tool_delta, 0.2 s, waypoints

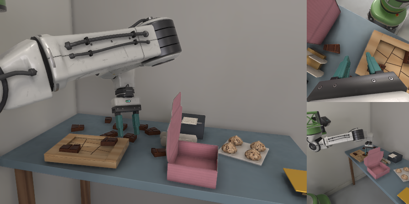R -76 324 789, 14 92 -37, -90 -4 -44, 49. Camera 402, 1 26 97, 100 -3 0

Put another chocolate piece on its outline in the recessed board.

R513477506523498466500
